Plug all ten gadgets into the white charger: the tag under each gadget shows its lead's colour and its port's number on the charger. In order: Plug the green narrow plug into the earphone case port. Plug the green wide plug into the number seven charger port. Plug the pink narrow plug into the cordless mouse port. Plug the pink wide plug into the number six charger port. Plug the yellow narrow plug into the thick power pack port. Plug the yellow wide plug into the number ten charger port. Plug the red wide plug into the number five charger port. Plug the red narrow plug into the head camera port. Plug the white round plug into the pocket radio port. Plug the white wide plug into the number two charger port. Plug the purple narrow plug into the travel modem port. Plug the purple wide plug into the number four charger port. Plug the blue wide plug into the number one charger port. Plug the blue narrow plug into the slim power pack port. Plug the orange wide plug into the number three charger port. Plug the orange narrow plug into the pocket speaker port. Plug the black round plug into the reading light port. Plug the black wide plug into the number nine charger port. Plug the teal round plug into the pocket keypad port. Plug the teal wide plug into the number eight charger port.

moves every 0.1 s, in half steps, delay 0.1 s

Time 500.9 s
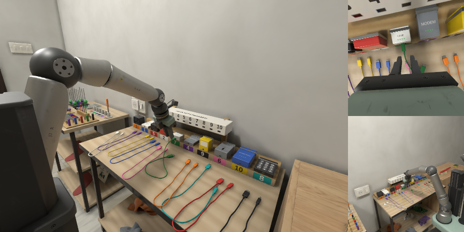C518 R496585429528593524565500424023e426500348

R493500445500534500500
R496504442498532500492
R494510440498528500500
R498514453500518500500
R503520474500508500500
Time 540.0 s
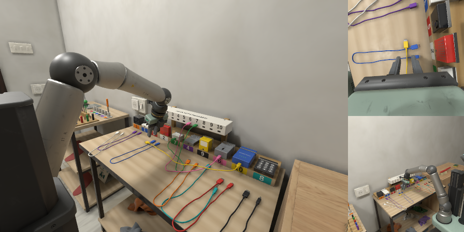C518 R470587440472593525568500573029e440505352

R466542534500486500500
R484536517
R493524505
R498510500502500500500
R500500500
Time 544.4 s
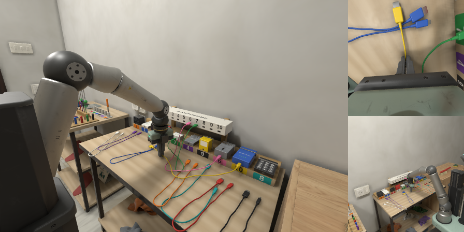C518 R488602410500600500589500546002e435502349

R518500441500530500500
R517500448500520500500
R512500462498510500500
R506500479
hold
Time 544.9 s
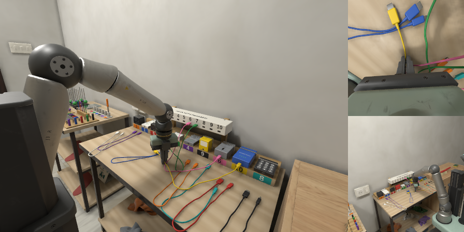C518 R491602398501600500595500531002e433500343

hold
hold
hold
hold
hold
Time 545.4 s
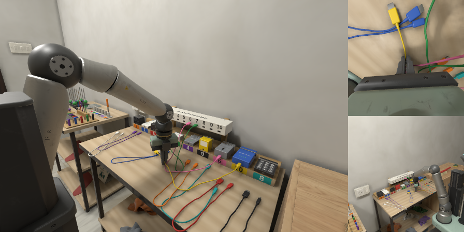C518 R491602398501600500595500531002e433500344

hold
R500500500500500500516
hold
hold
hold
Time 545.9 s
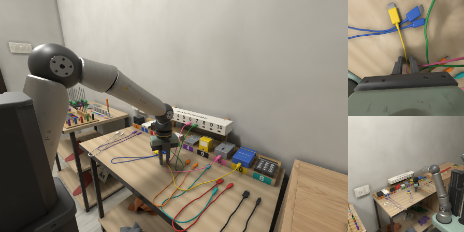C518 R491602398501600500595500531018e433500344

R500490500
R500470500
R499454504505494503500
R495446513514484509500
R489452524520478512500
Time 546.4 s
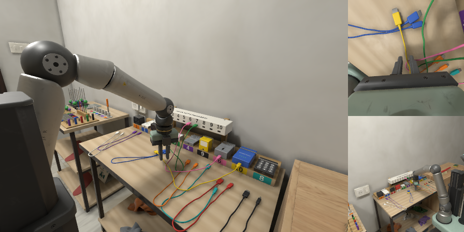C518 R491593399497600505593501536018e432498340

R482468537524476513500
R480482545524476513490
R478486547524476513500
R475490550524476513484
R475494554522478513500
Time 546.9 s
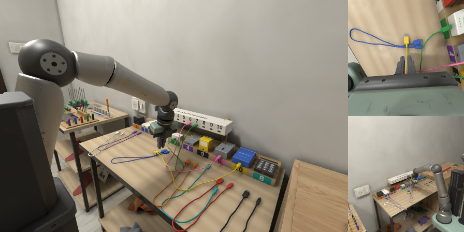C518 R485587411482595524582501557000e434499339

R478504547514484509500
R484514529
R491516514
hold
hold
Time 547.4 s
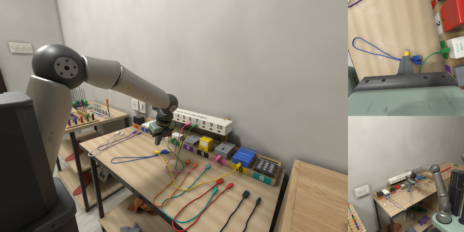C518 R481589419476593529578501563000e436500343

hold
R500500500
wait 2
R500508502495506495525
R500516502491512492500
R498518502493510494500
R500520502496506497500
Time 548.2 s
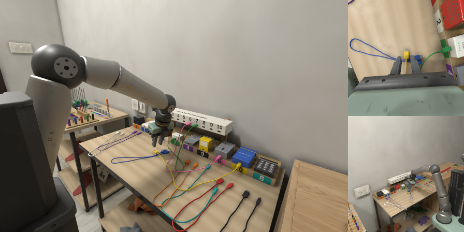C518 R481591419481594526581500558025e435500343

R497530504493510494500
R497538505488514491500
R497536504491510494500
R500528502496504497500
R500516500
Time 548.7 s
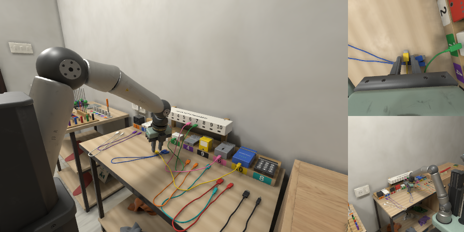C518 R481600420487597521586500551025e435502347

hold
R500506500500500500475
hold
hold
hold
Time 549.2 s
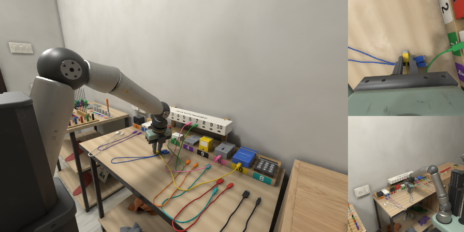C518 R481600420488597522586499551016e435502347

R500496498
R503478495
R506462491
R506460489
R504472493
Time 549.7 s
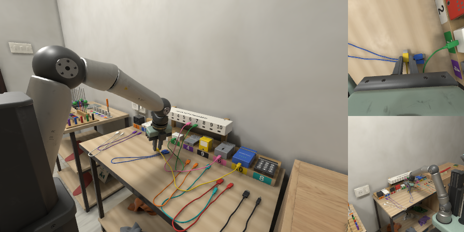C518 R482594418488597521586499551016e433500344

R503488496
hold
R500500500
hold
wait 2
R507482497500502500500
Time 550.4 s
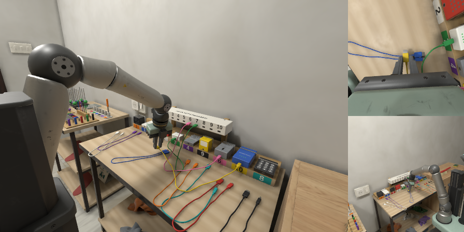C518 R482593418488597521586499551016e433500344

R517464495500506500500
R539458490502516500500
R556458487504528501500
R562460484504534501500
R560468486504536499500
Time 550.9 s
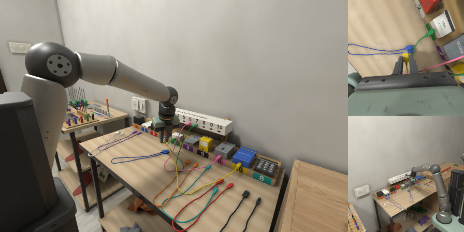C518 R493582415492596525594499534016e434500342

R556474487504538499500
R554474487506538499500
R554476487506538499500
R552478486504536499500
R552482486504536499500e513502497
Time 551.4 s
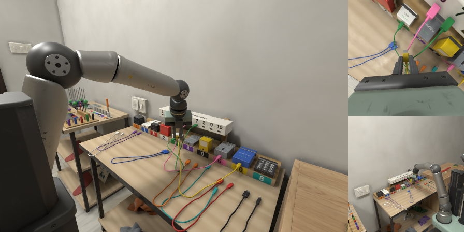C518 R508575411503595531600498498016e435500341

R552482486504536499500
R554484487504536499500
R554486487504536501500
R556486485504538501500
R558488486504538499500
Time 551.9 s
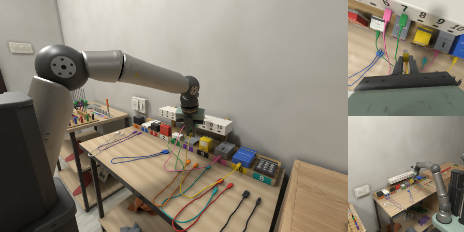C518 R524570407514594531593499463016e439501342

R564490485504536499500
R570494486506536499500
R573496493504530499500
R571498502502522498500
R552504513502514498500
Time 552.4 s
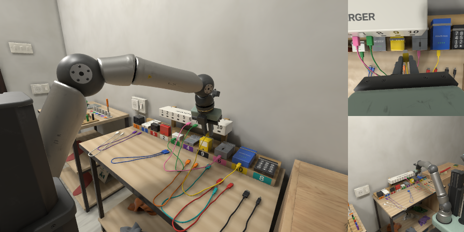C518 R543569405524593529577500437016e448506349

R529504518
R512502513500500500500
R503502505
hold
hold
hold
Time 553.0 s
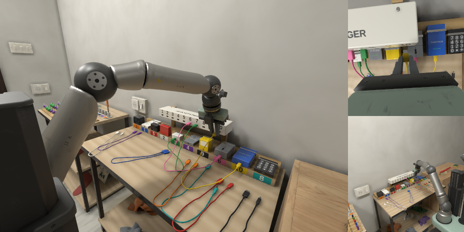C518 R547569407524592529576500435016e451509351

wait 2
R505496503
R513494507
R512496509
R510500510
R510500512
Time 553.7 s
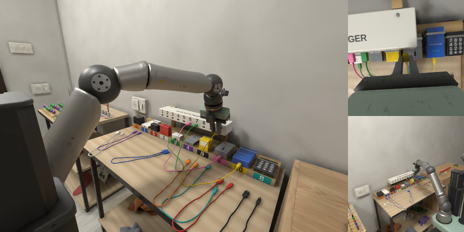C518 R549568409524593529576500435016e453511353

R510500512
R512500513502500498500
R513500517505500495500
R515500517506500493500
R513500517506500493500
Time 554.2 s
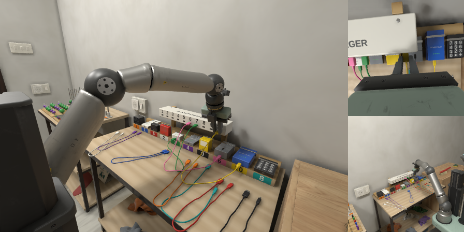C518 R551568411524593529576500435016e455513354

R515500517505500495500
R513500515503500496500
R510502510503500496500
R505502507
R502502502503500496500
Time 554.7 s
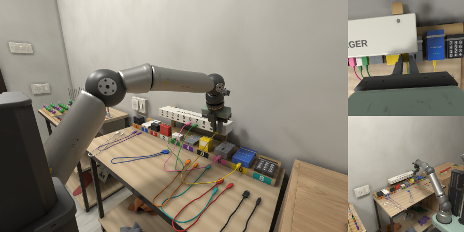C518 R551568411524593529576500435016e455513354

R500502500
R500500500500500500500
hold
hold
R500502500500500500511
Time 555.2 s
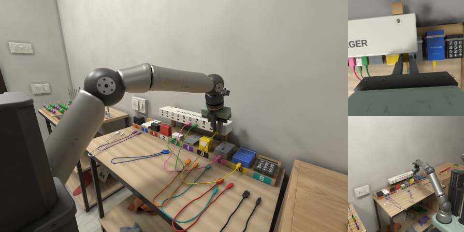C518 R551568411524593529576500435016e455513354

hold
hold
hold
R498496498
R493480493
R483466482
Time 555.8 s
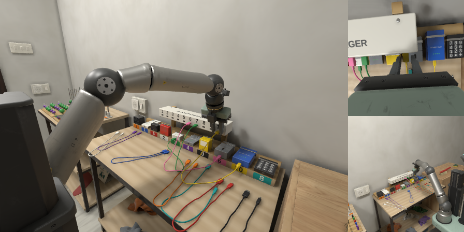C518 R550568410524593529576500435027e454512353

R463472460493500505500
R446488436485500511500
R434508423480500516500
R429524420478500520500
R427532419475500521500
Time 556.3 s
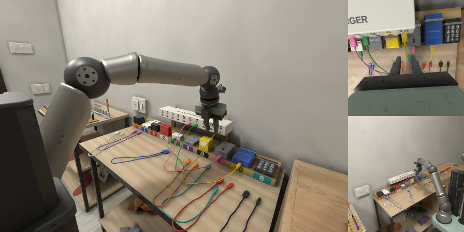C518 R537565395516597518576500435027e445504346

R429534420475500521473
R435532427480500518500
R446528438485500513500
R458520455491500506500
R474512470
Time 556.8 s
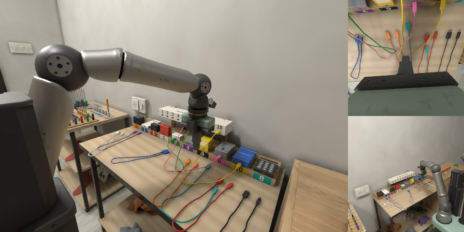C518 R520573376501600501576500435000e437499339

R487506485
hold
hold
hold
hold
R519508496
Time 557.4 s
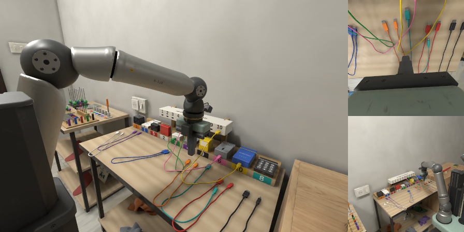C518 R517574373501600500576500435000e435499337

R540518492502502498500
R553524489510506490500
R558524487520510482500
R558526487525514477500
R555526489526514475500
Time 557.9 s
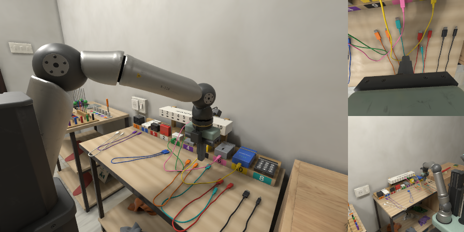C518 R530580371510599510572500431000e440500338

R555528489523512476500
R553532491521510480500
R537532498513506488500
R520526500
R510516502
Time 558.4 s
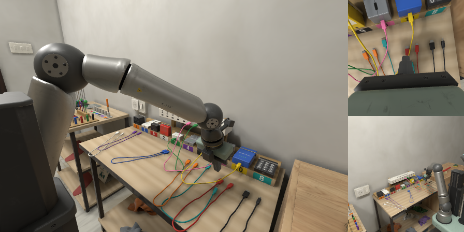C518 R542588369527593525566501425000e444501337

hold
hold
hold
hold
R486498489
R472496478498500502513
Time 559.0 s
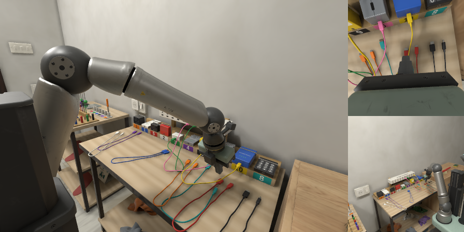C518 R542589368527593525566501425000e443501337

R463498470492502511500
R459506469483504521517
R461508470476504526500
R465508470476504528500
R465512470478502526500
